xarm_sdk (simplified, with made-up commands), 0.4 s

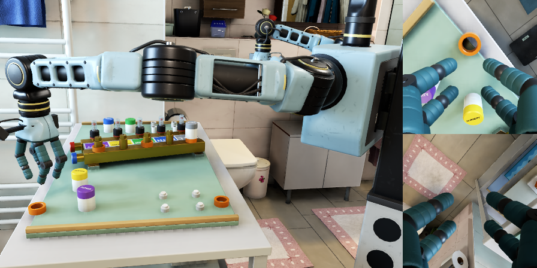R 473 -308 188, 0 0 -100, -1 100 0, 34, tips 18 -25 131, 19 25 131, -19 25 131, -19 -24 131. L 508 565 97, 0 -1 -100, 99 13 -1, 27, tips 18 21 131, 19 -21 131, -19 -21 131, -19 21 131. Base. Camera -203 913 432, 59 -75 -31, -78 -62 4
right.set_servo_cartesian([473.1, -308.1, 188.1, 179.9, 0.2, -179.5])
right.set_gripper_position(257)
right.move_thumb(18.3, -24.7, 130.7)
right.move_index(18.6, 25.2, 131.2)
right.move_middle(-18.6, 24.6, 130.9)
right.move_ring(-18.6, -24.5, 130.9)
left.set_servo_cartesian([507.7, 565.3, 96.7, -179.7, 0.3, 97.3])
left.set_gripper_position(203)
left.move_thumb(18.3, 21.4, 131.4)
left.move_index(18.6, -21.4, 130.7)
left.move_middle(-18.6, -21.4, 131.4)
left.move_ring(-18.6, 21.5, 131.4)
base.move(0.0, 0.0, 0.0)

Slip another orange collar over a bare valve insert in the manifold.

right.set_servo_cartesian([473.1, -308.4, 188.0, 179.9, 0.2, -179.5])
right.set_gripper_position(254)
right.move_thumb(18.4, -25.0, 130.7)
right.move_index(18.6, 24.9, 131.1)
right.move_middle(-18.6, 24.5, 131.0)
right.move_ring(-18.6, -24.3, 131.0)
left.set_servo_cartesian([506.2, 583.5, 81.4, -179.9, -0.3, 97.3])
left.set_gripper_position(199)
left.move_index(18.6, -21.5, 130.6)
left.move_middle(-18.6, -21.3, 131.5)
left.move_ring(-18.6, 21.4, 131.5)
base.move(0.1, -0.1, 0.0)
